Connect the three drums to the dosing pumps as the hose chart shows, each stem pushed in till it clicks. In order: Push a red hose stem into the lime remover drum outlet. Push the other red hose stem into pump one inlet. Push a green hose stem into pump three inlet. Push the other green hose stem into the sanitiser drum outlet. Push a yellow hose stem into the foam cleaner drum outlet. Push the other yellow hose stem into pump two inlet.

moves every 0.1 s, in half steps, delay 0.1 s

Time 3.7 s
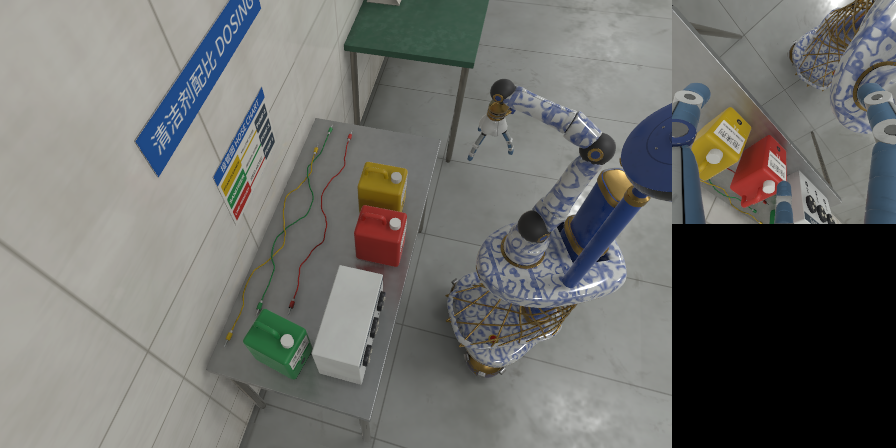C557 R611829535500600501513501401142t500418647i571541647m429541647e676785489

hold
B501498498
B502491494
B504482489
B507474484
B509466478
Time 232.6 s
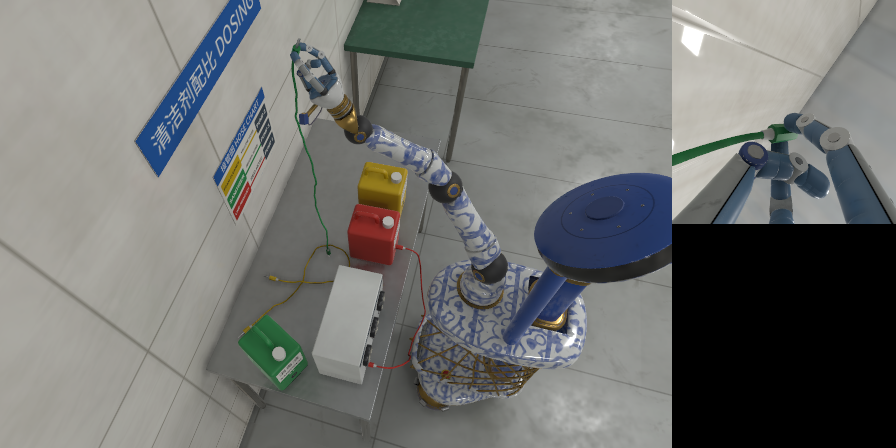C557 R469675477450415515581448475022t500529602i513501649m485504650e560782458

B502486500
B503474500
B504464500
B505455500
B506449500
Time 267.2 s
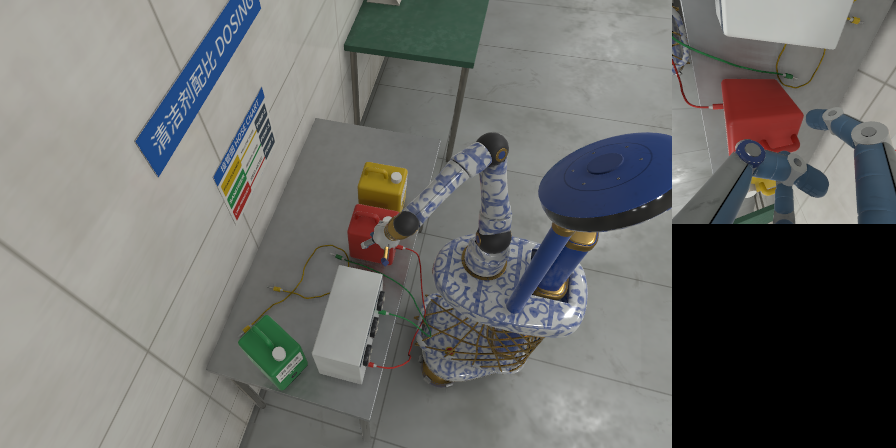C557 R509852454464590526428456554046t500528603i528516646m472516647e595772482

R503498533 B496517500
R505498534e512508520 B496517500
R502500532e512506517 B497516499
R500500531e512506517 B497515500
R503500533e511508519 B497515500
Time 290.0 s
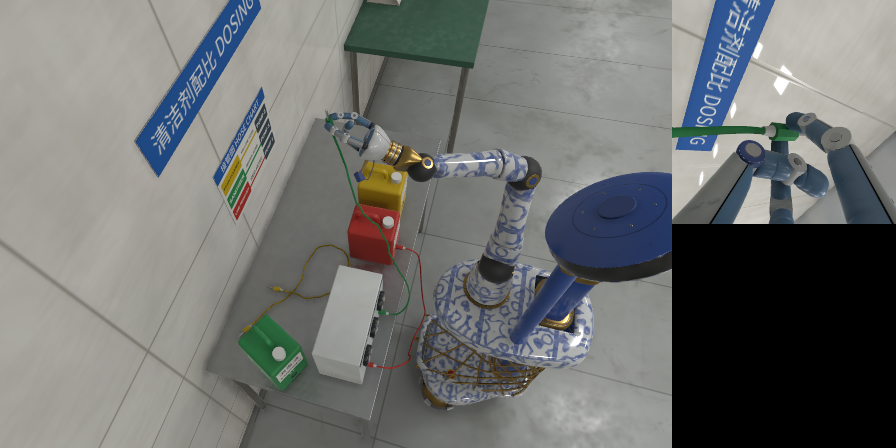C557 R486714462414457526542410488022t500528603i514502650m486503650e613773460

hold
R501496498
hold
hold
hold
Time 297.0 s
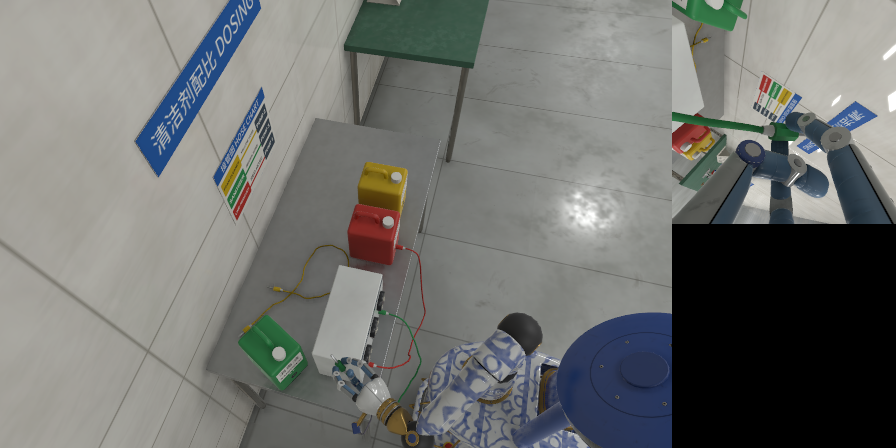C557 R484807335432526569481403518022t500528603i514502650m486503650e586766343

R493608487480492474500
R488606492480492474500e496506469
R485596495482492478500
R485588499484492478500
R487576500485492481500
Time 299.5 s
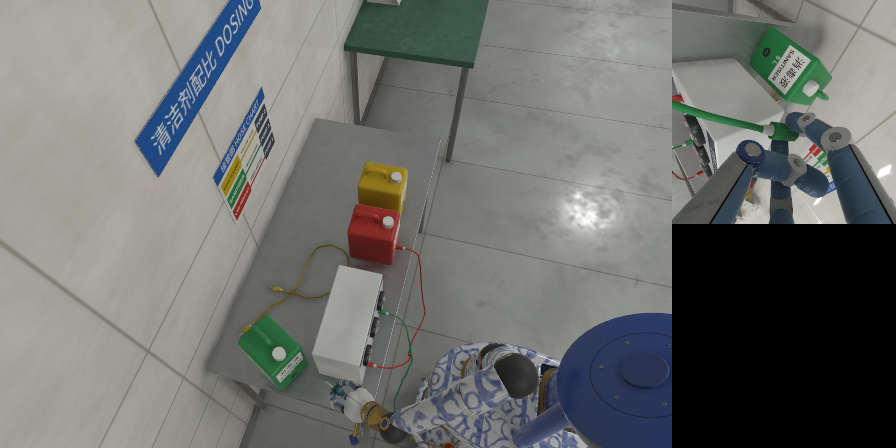C557 R478854333441564549447423536022t500528603i514502650m486503650e581772322

hold
hold
R506488501499496497500
R514474503497492496500
R524458506494486495500
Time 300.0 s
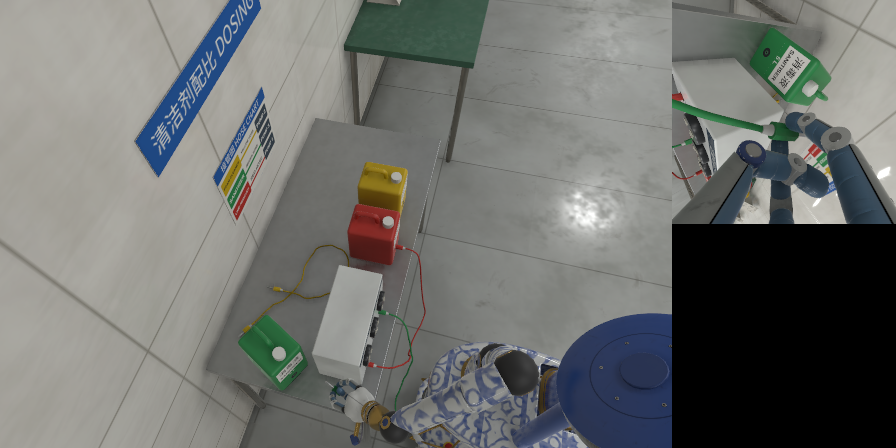C557 R478853332440565547445424535022t500528603i514502650m486503650e582771323

R532446507492482494500
R538434508493478492500e514484671
R540428509491476491500e509502675
R538430508493478492500
R534440508495482493500
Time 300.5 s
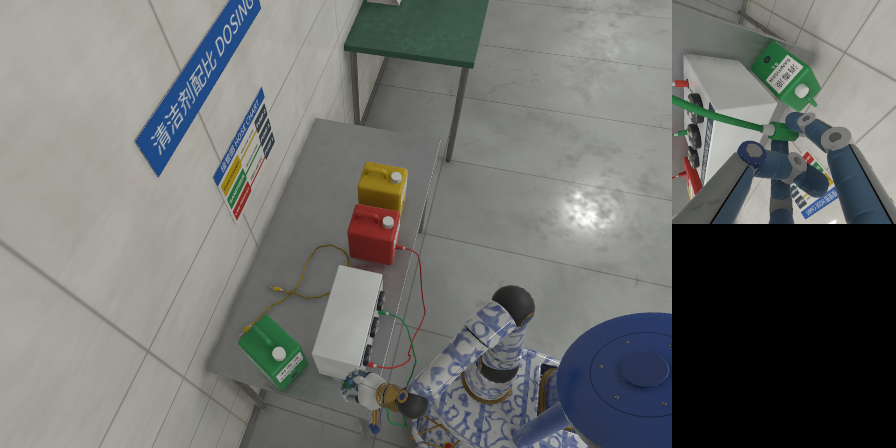C557 R488837334437571531435430529022t500528603i515502650m486503650e586767360

R525454504496486494500
R517468502496490495500
R509484500
R502494501
hold
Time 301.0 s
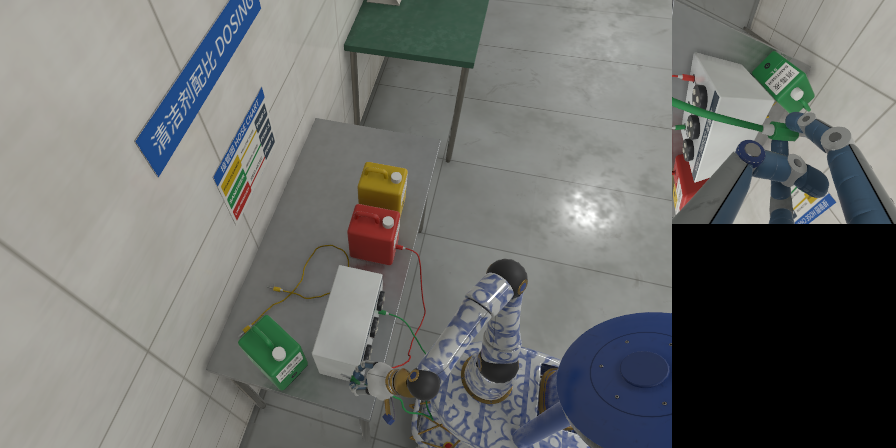C557 R493828335437574522430433525022t500528603i515502650m486503650e587771380

hold
R502500501
hold
hold
Re508498493
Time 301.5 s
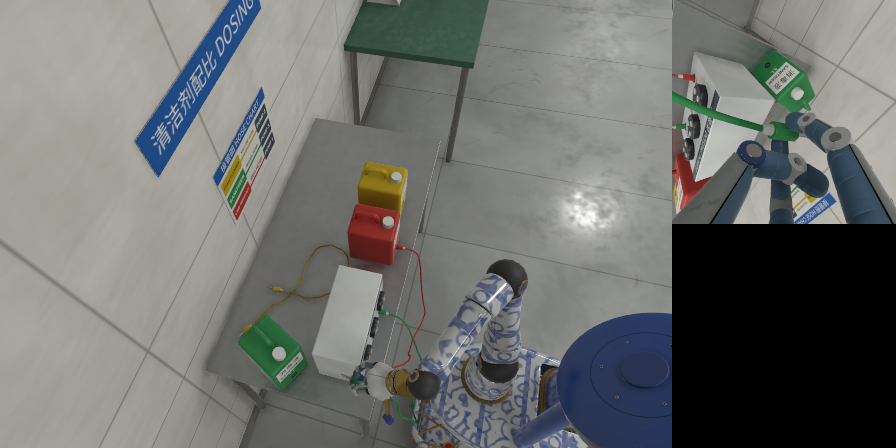C557 R493828335437574522430433525022t500528603i515502650m486503650e587771380

Re517494484
Re521492477
Re517492480
hold
hold
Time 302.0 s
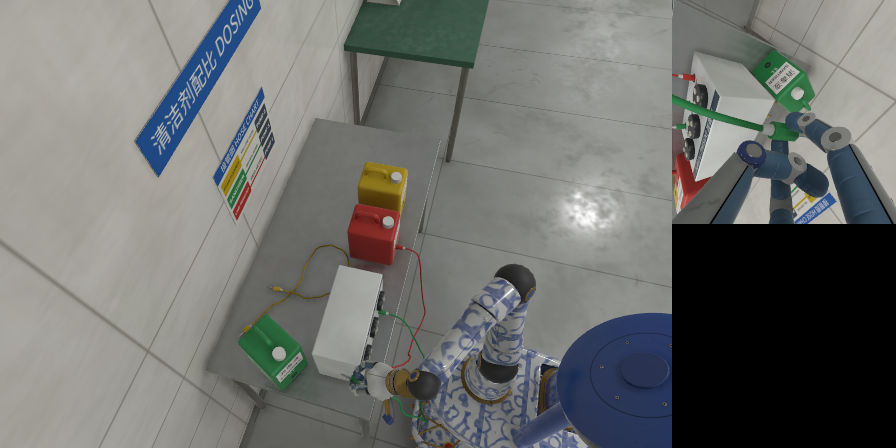C557 R493828334437574523430433525022t500528603i515502650m486503650e591770376

hold
hold
hold
hold
hold
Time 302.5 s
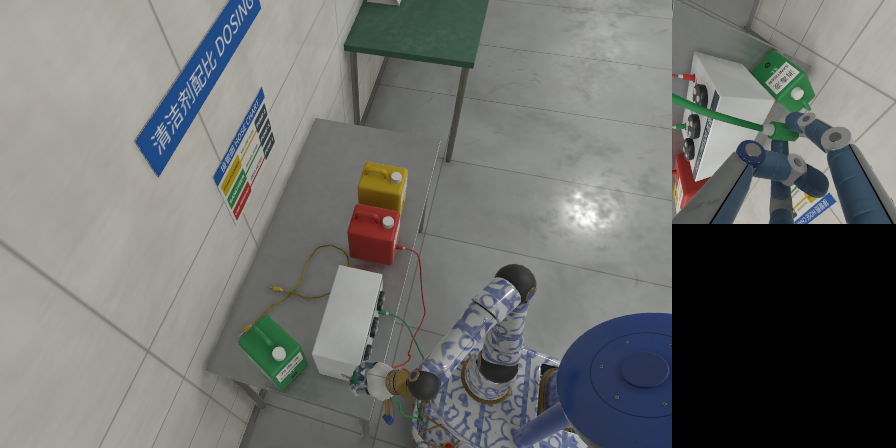C557 R493828335437574522430433525022t500528603i515502650m486503650e591770375

hold
hold
hold
Re493504510
Re479508523
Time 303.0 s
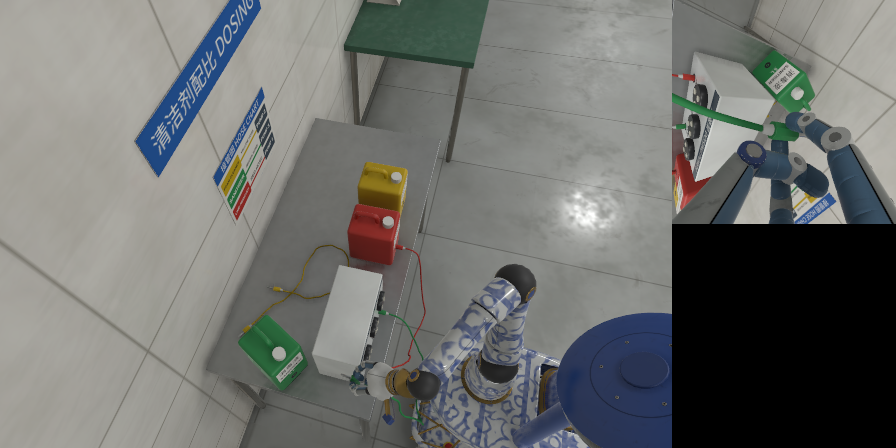C557 R493828335437574522430433525022t500528603i515502650m486503650e591770375

Re470512532
Re467516535
R497502501e465516529
R490512502e470512519
R484526505499500497500
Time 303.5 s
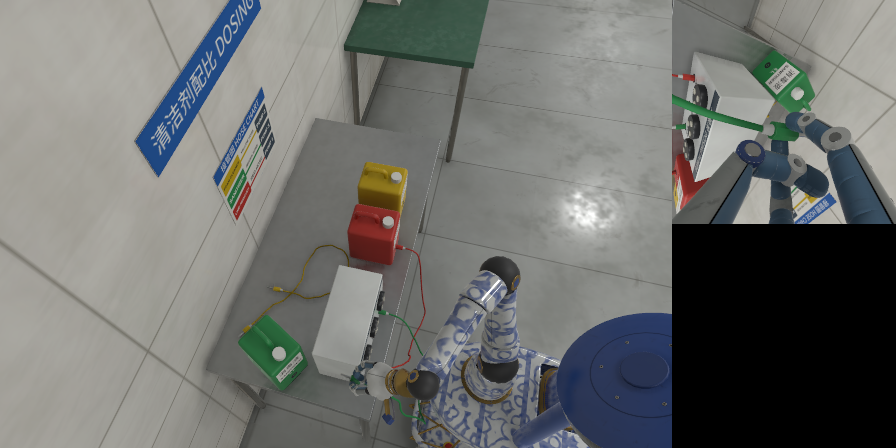C557 R492829335437575522430433525022t500528603i515502650m486503650e584773383

R478538507498502495500
R471548508498502495500
R465562507498502495500
R461576507499504493500
R458586508499506493500
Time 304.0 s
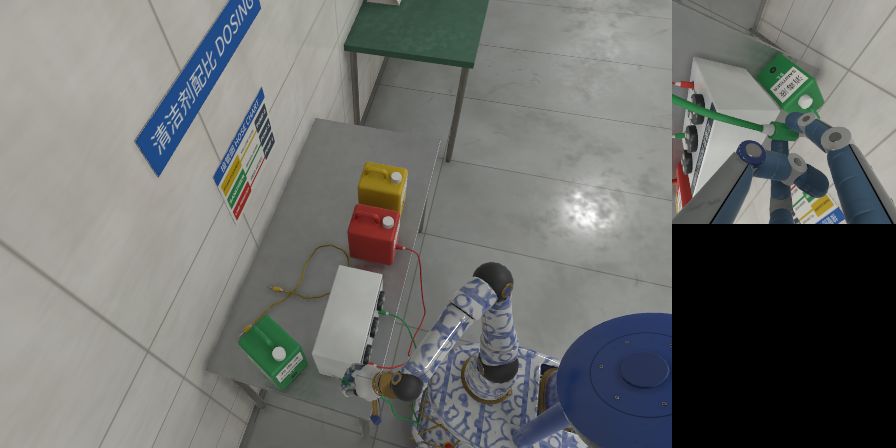C557 R485842337441578523427437527022t500528603i515502650m486503650e579772378

R453592508499506493500
R454598506499508493500
R453604503500508491500
R454606501502510492500
R454608497502512492500
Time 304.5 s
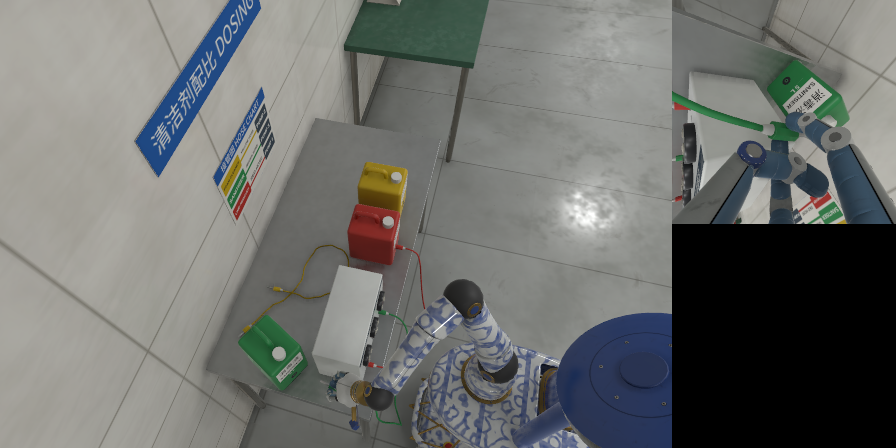C557 R473868338450582528425442532022t500528603i515502650m486503650e560775369

R455608495505512491500
R453606496505512491500
R447606498505514491500
R444600500504516493500
R442594504505518494500
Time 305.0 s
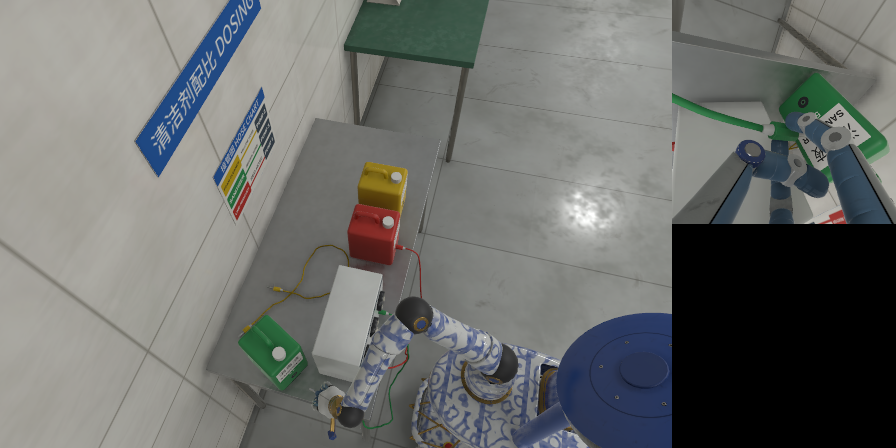C557 R460896338461584537425448540022t500528603i515502650m486503650e531795367

R442588509505518494500
R444578509504516493500
R450564510503512495500
R457550510502510496500
R463540510501510498500
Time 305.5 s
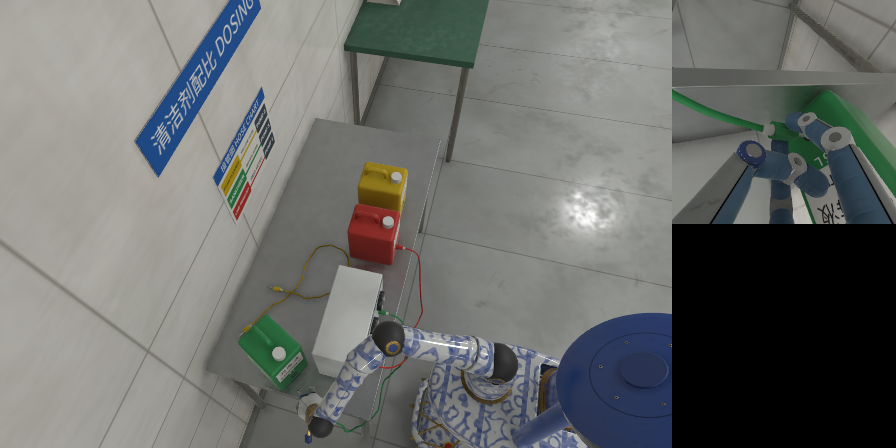C557 R446916341473585546427451548022t500528603i515502650m486503650e515818359

R471530508500508500500
R481520506500504500500
hold
hold
hold
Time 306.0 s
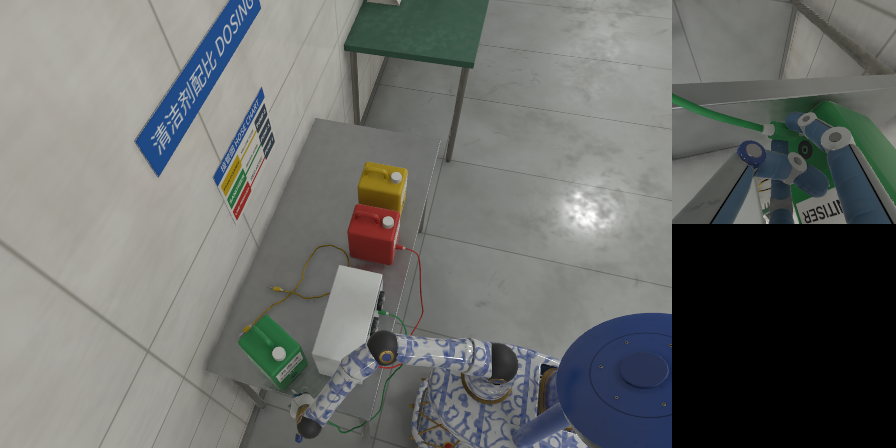C557 R441922342476585547429452552022t500528603i515502650m486503650e512827356

hold
R503500515498502499500
R509500531495504497500
R511498539494504495500
R510498539494504495500
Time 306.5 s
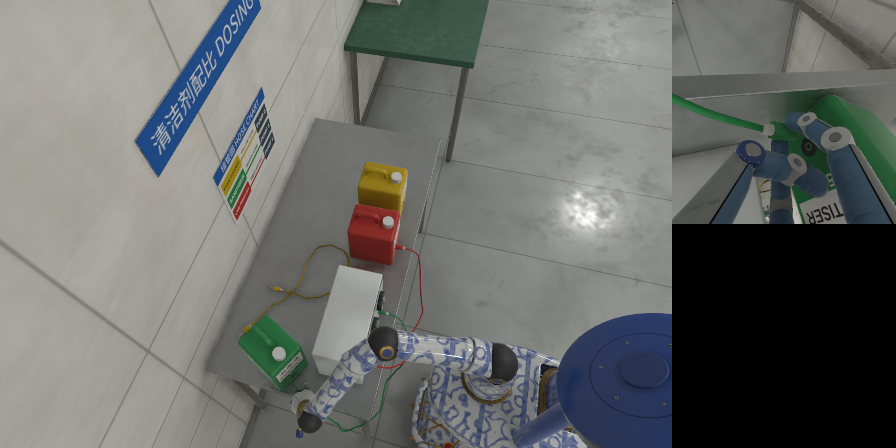C557 R442922346478586546430453554022t500528603i515502650m486503650e512826359

R508498533496504495500e504498531
R507500526497504496500e503502524
R504500513
hold
R500498500
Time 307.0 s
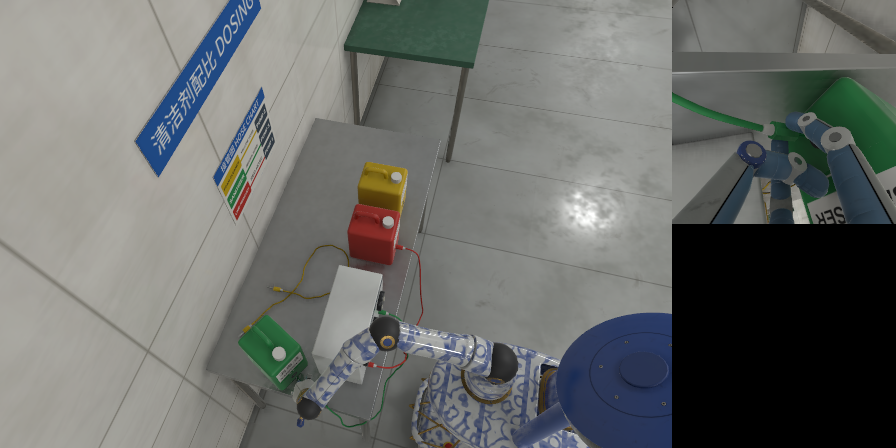C557 R444922353482588544430457557022t500528603i515502650m486503650e514826365

hold
hold
R498498504499502497500
R495498504
R493500505
R492500507
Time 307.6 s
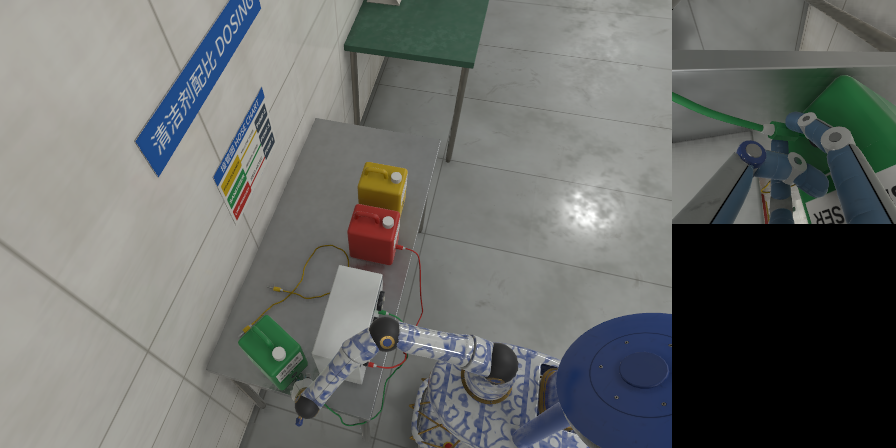C557 R443921353483588544430458558022t500528603i515502650m486503650e513826365

R493500510
R493500510
R490500511
R488500510
hold
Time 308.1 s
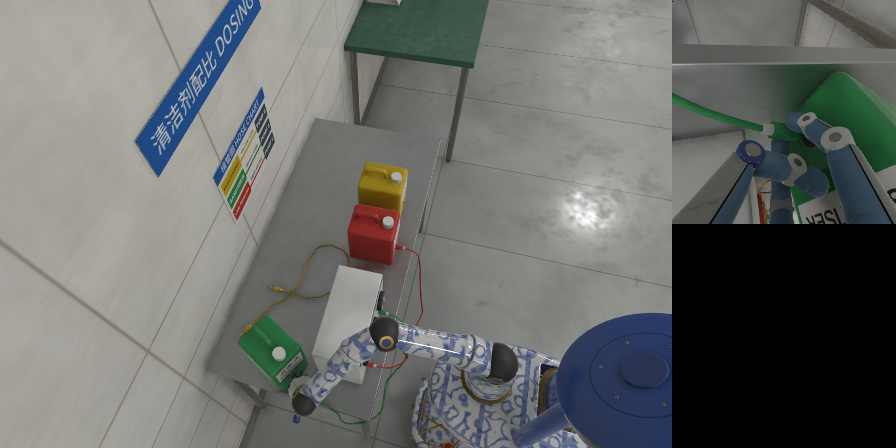C557 R441922356483588544430458558022t500528603i515502650m486503650e513828366

hold
hold
hold
R498498504
R495498506
R492498507
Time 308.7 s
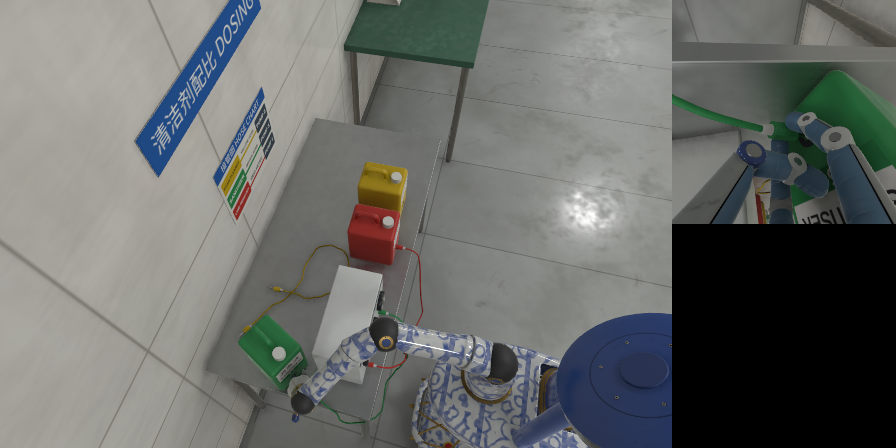C557 R440922357483588544430458557022t500528603i515502650m486503649e513828366

R492500507
hold
hold
hold
R496500507
R493500510
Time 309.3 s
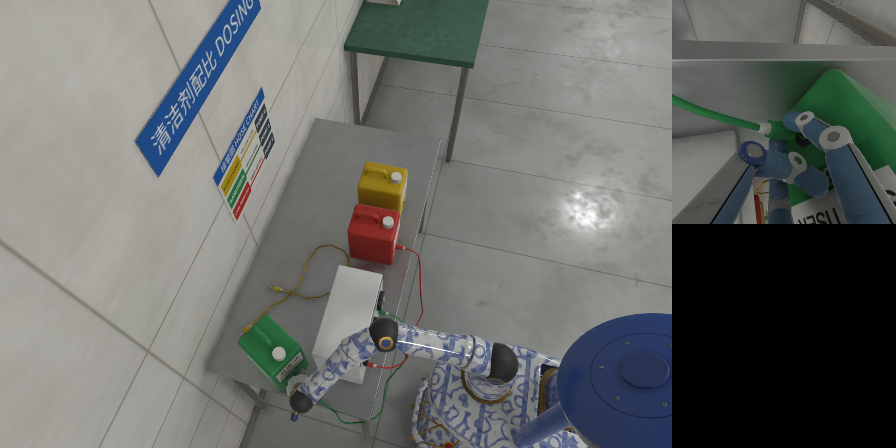C557 R439922357483588544430458558022t500528603i515499649m486500649e513829366

R490500511
R489498512
R492500512
R495500506
R498500504
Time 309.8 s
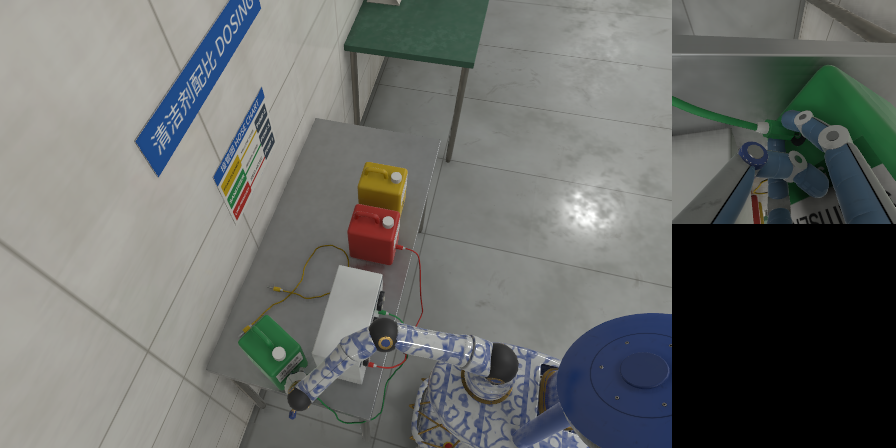C557 R438921359483588544430458558022t500528603i515498649m486499649e513830366

R502500501
hold
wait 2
Ri510506500m490506500
Ri509505500m491505500
Ri509505499m491505499
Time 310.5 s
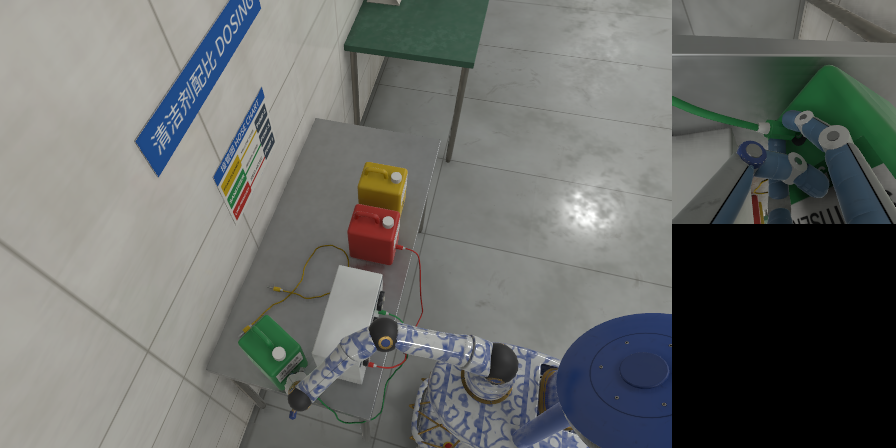C557 R438921359483588544430458557023t500528603i515499649m486500649e513829366

Ri510507500m491507500
Rt500500499i503508499m496507499
Rt500500498i500508499m499507499
hold
Ri498503499m501503500
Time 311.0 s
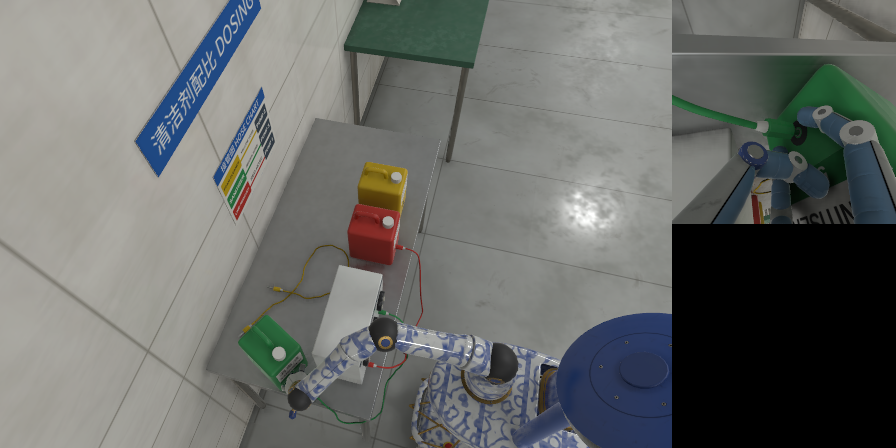C557 R438921359483588544430458558038t500528602i525510648m476510647e513829366

Rt500500501i499503499m501502500
Ri498504498
Ri498505498
Ri499506499
R501500498i501506501
R512504490503498504500i503506503
R522510482505496507500i504505504
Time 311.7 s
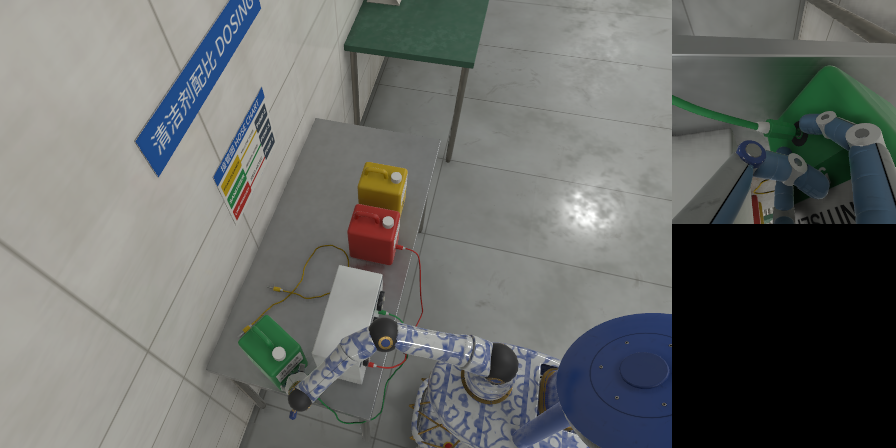C557 R438921358483588544430458557037t500528602i521514645m477513647e513829366

R528512476507494508500i503499502
R524510479507496508500i500496500
R515506488i498495498
hold
hold
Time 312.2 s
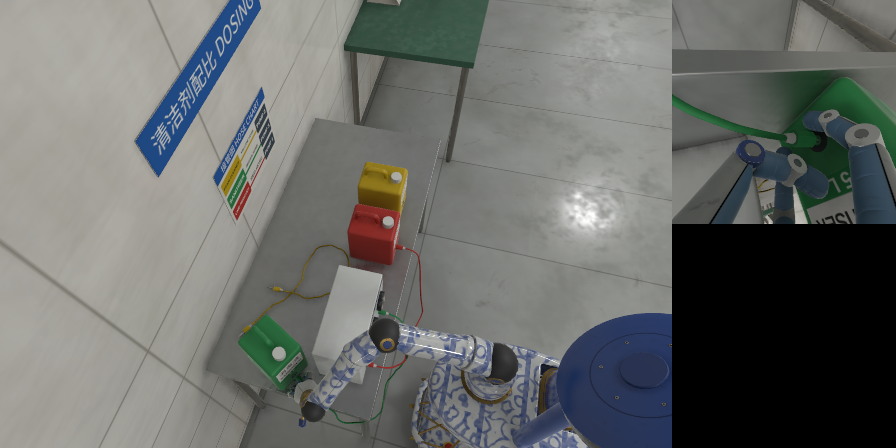C557 R443924354476585548431451553039t500528602i524515648m477513647e513826364

hold
Ri491495502m510494501
Ri488493499m513492498
Ri487492498m514492497
Ri484491494m516491494
Ri483491492m517492491
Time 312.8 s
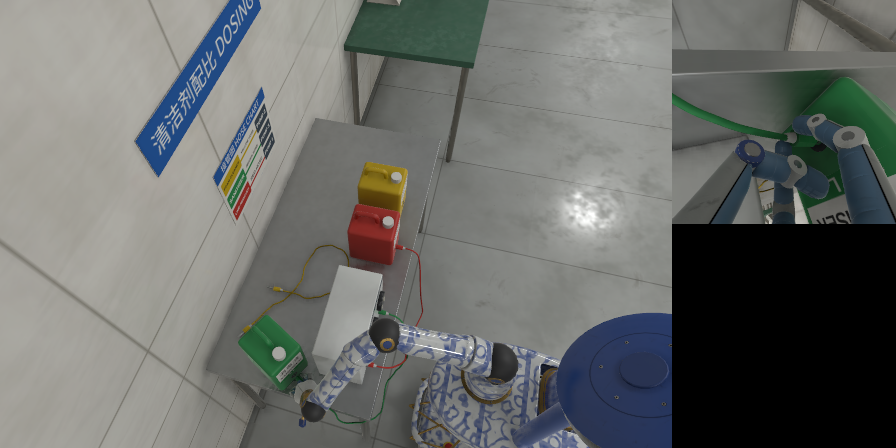C557 R443924354476585548431451553025t500528602i515508647m486507647e513826364

Ri482492490m518493490
Ri480494488m520494487
Rm520495488
Ri480496489m519496489
Rt500500499
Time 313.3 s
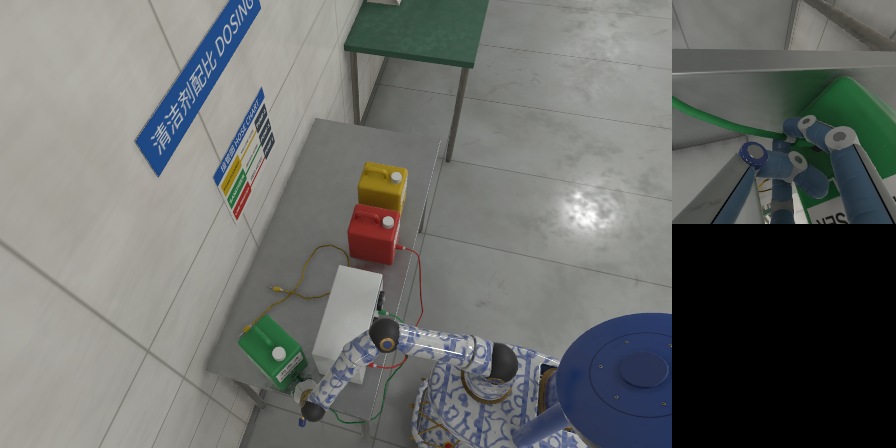C557 R443924354476585548431451553015t500528602i510502645m491502645e513826364

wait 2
R495496504
R488492510
R483492516
R480494517
R484496514t500500501
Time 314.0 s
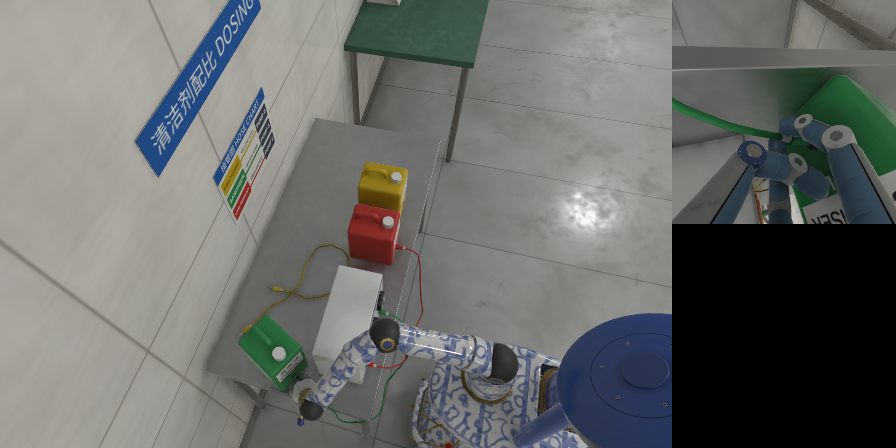C557 R442923355477585547430451553016t500528601i509496644m490497643e513826364

R489498512i482505493m519505493
Rt500500499i483507494m519507494
Rm518508494
Ri483508494
R492500512
R492502512
hold
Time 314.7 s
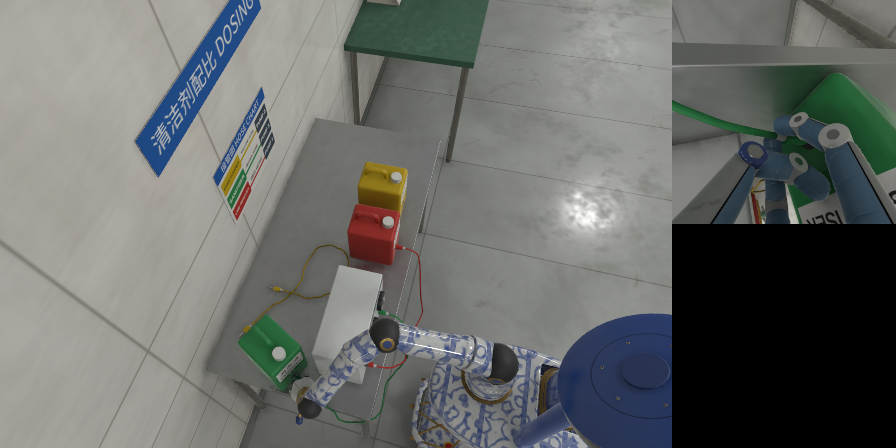C557 R441923356477585547430452553018t500528600i509493642m490493642e513826365

hold
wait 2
R499500506
R503500504
R485500517
R467500535
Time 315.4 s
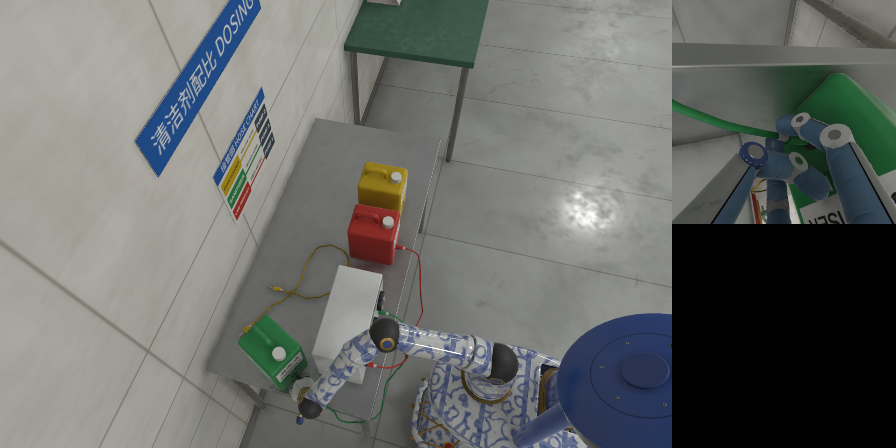C557 R442923356477585547430451553017t500528600i510495643m491495643e513826365

R467498535502500501500
R482502522
hold
hold
hold
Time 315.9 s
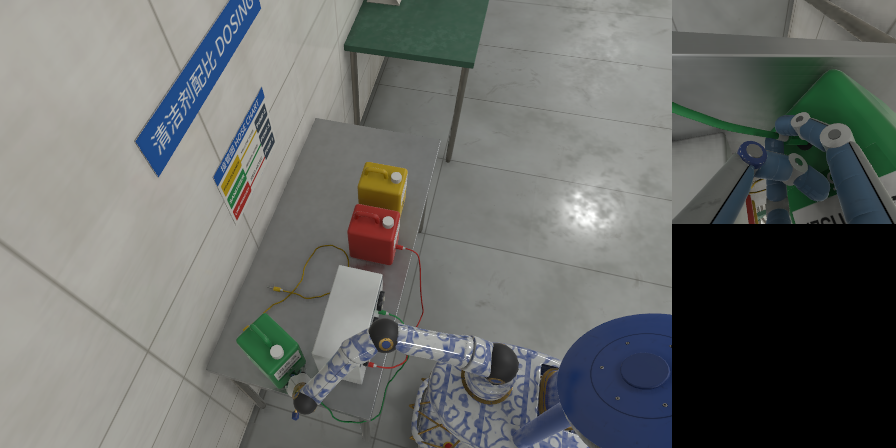C557 R438923359477585548430451552017t500528600i510494643m491494642e513829365

hold
hold
hold
hold
R501500503
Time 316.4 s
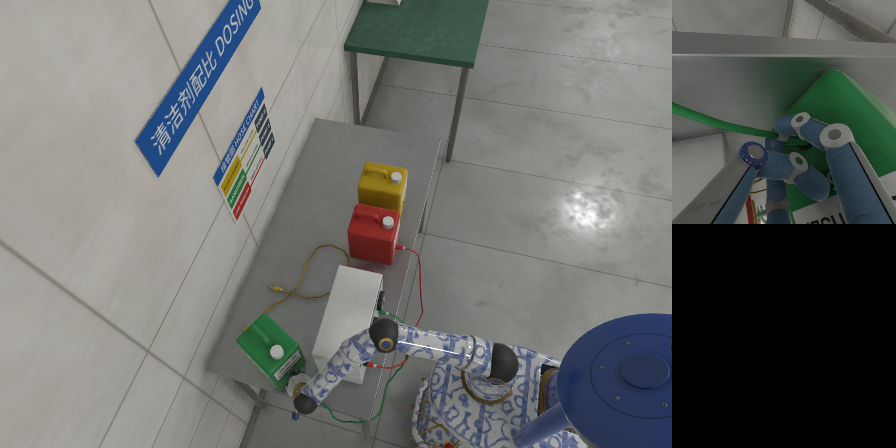C557 R438923359477585548430451552017t500528600i510494643m491494642e513828365

R506500496
R513502493
R514502489
R511502492t500500502
R507500495i481497489m517496490
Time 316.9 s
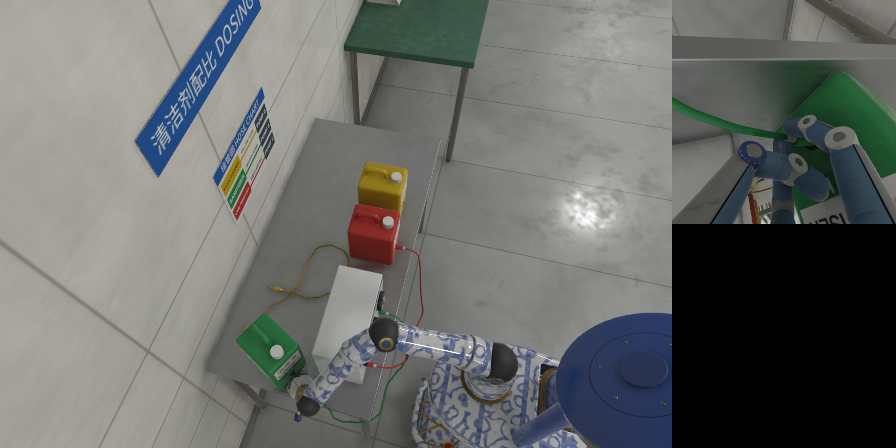C557 R440924358476585548431451552016t500528600i510503646m492504645e513827365

Ri480495489
Rm517493489
Rt500500499i501502499m498502499
Rt500500498i509505499m491505499
Ri509505499m491505499
Ri509505499m491505499
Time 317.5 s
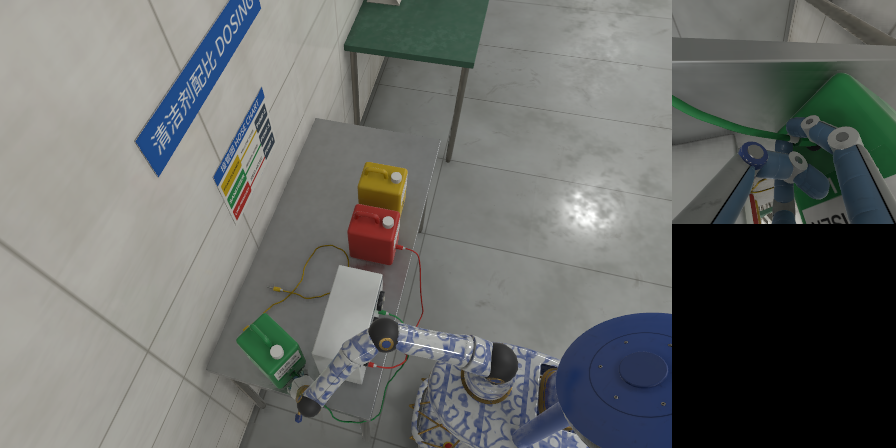C557 R440924357476585548430451552020t500528601i512505646m489506645e513827365

Rt500500501i511507500m488507500
Ri510507501m488507501
Rt500500502i507506502m491505502
Rm496503502
hold
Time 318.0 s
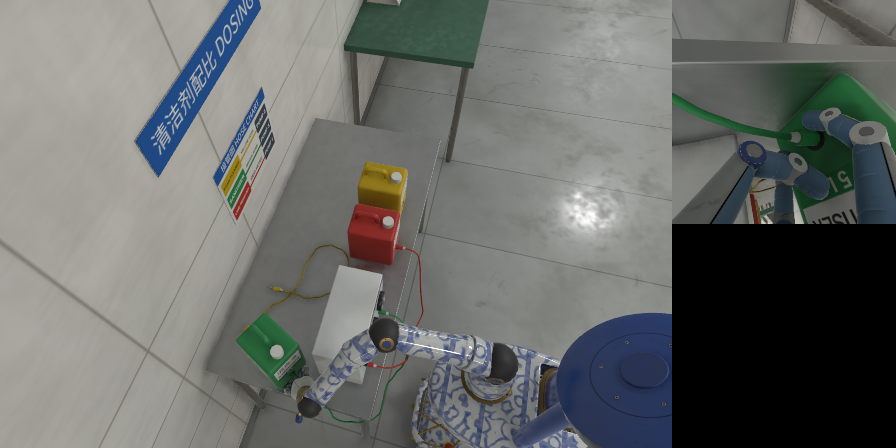C557 R440924357476585548430451552043t500528602i527514646m474515645e513827365

hold
R505480487500498500500
R509458473499496502500
R516430463498494504500
R522410462498494504500
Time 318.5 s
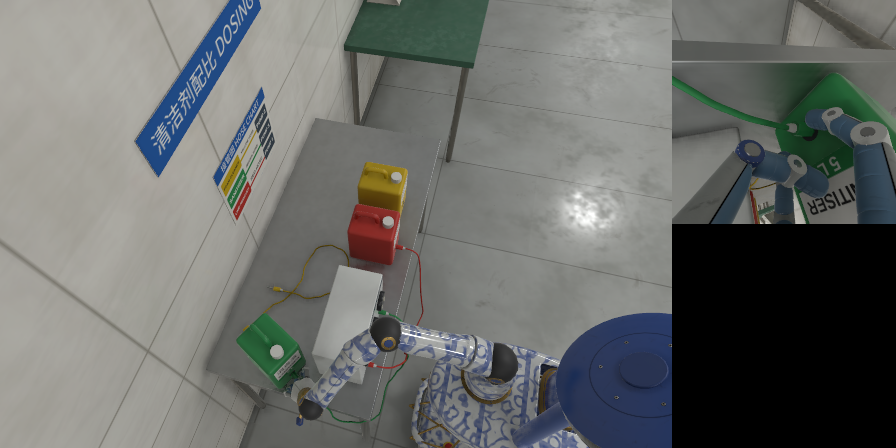C557 R442918354475585547430450551045t500528602i528516647m472516646e514823364

R525392468499492506500
R527384478498490508500e547416517
R529382492497490510500
R526380502497490510500
R522380514496490512500
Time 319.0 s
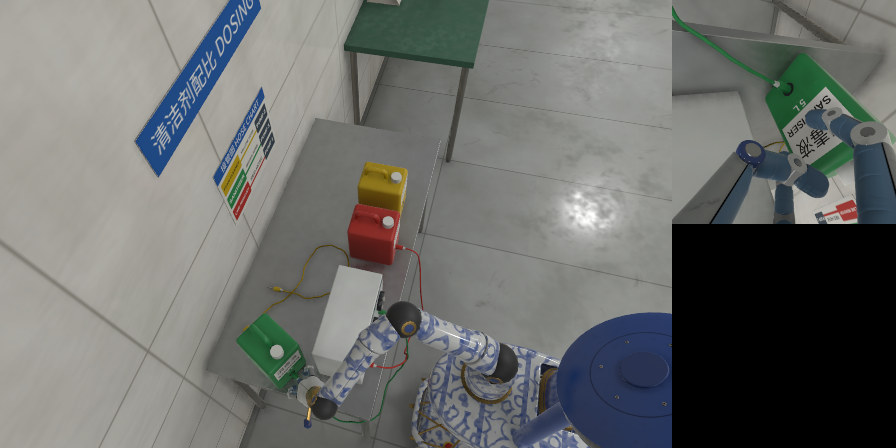C557 R448889348464583543430446546045t500528602i528516647m472516646e525803367

R518382527496490512500
R512386547497488514500
R506394559499488515500
R499406576502488514500e581456530
R494416587502488514500
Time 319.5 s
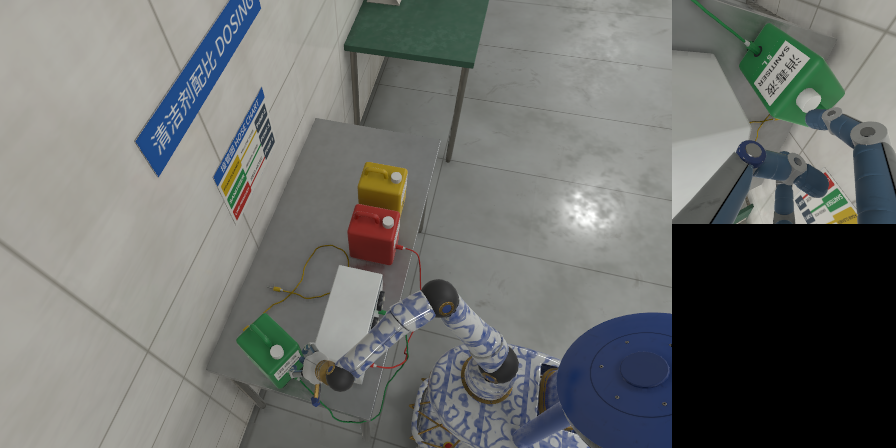C557 R451860358449578536433438540045t500528603i528516647m472516646e547783373

R490432589502488514500
R490446582503490513500
R490464564502494510500
R492478547501496507500
R496490525
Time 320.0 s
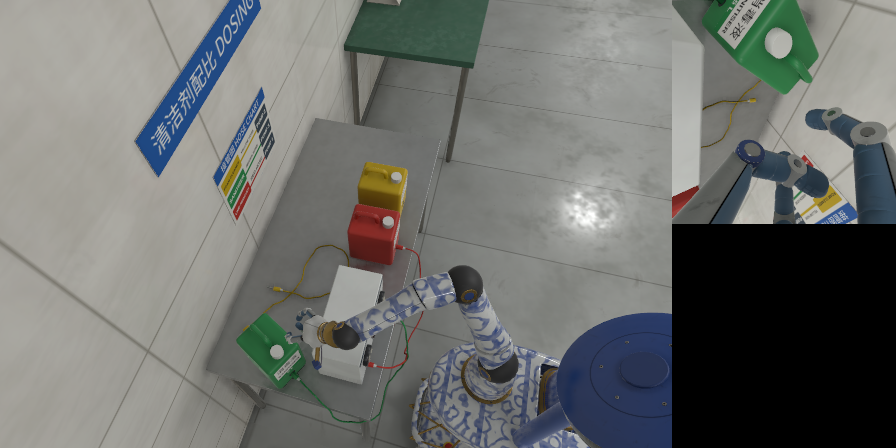C557 R448845378438572533437430533045t500528603i528516647m472516646e562777379

hold
hold
hold
hold
B504493500
B512482500
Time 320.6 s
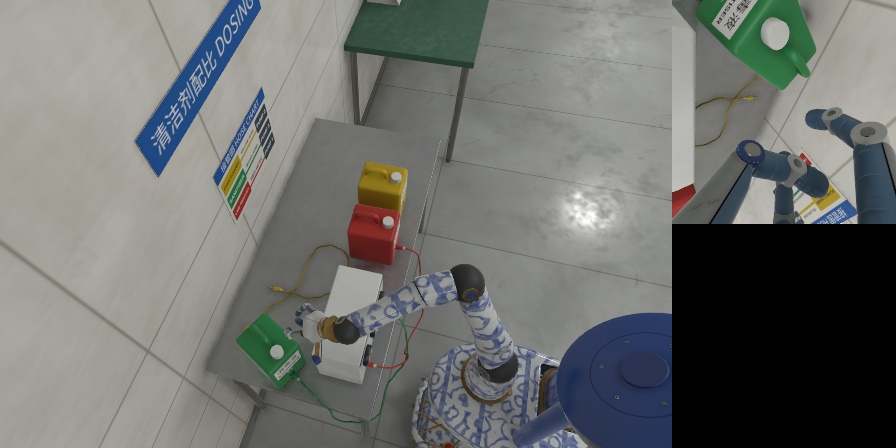C557 R448844380437571532437429532045t500528602i528516647m472516646e563777380

R499500506 B520469500
B526460500
B531454500
B532451500
B531452500
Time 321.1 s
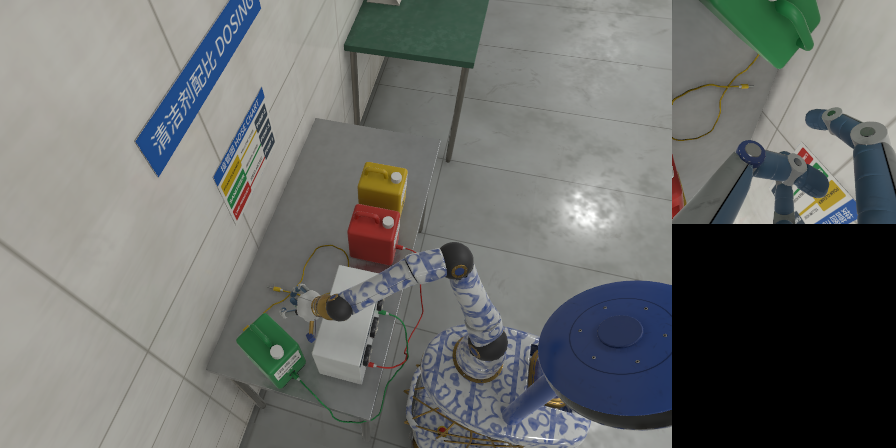C557 R443844399437571533437429532045t500528602i528516647m472516646e557777399

B527458500
B521468500
B514478500
hold
hold
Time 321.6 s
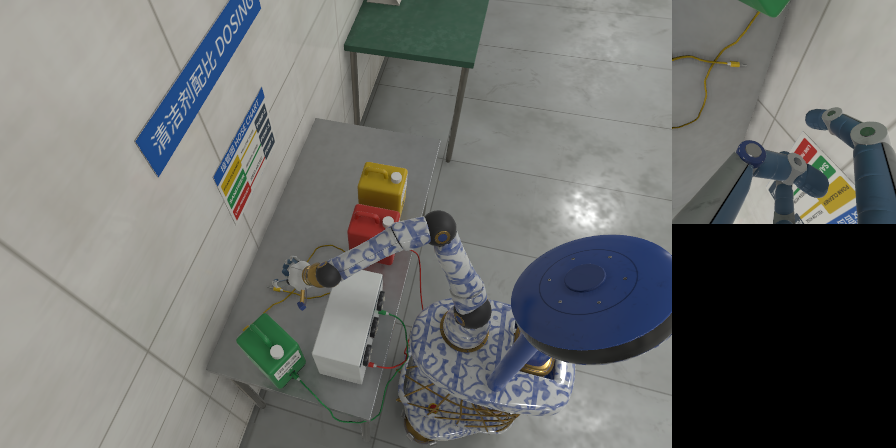C557 R436844421437571532437430533045t500528603i528516647m472516646e551777421

hold
hold
hold
hold
hold
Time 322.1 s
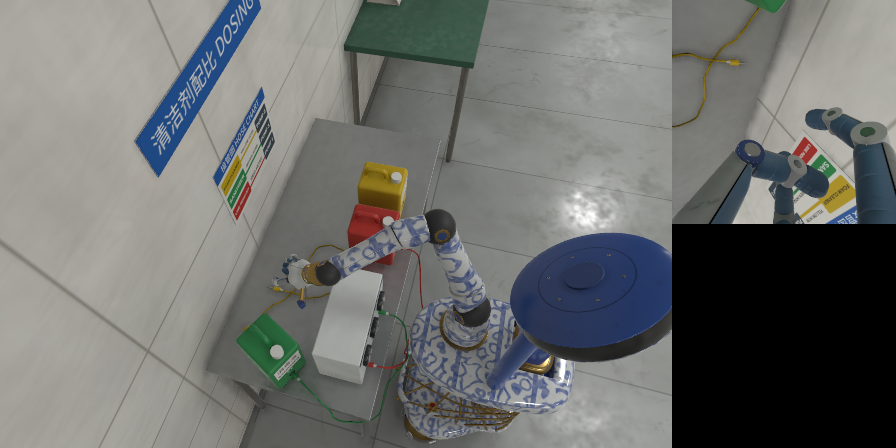C557 R436844422437571532437429533045t500528602i528516647m472516646e551777422

R496500503499500502500
R483498512499502506500
R464498522499502515500
R441498533498502526500e478510500
R426502539495500531500e468514497
